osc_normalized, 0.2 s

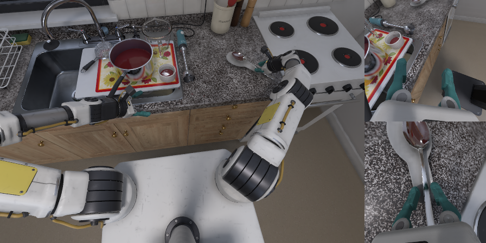R 615 -503 36, 59 17 -79, 68 -64 37, 22. L 380 92 167, 42 -68 -60, -90 -24 -35, 72. Camera 5 -9 733, 44 -6 -89, -13 -99 0

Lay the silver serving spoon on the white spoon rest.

[-0.033, -0.006, 0.106, 0.000, 0.000, 0.000, 0.39, 0.000, 0.000, 0.000, 0.000, 0.000, 0.000, -1.00]
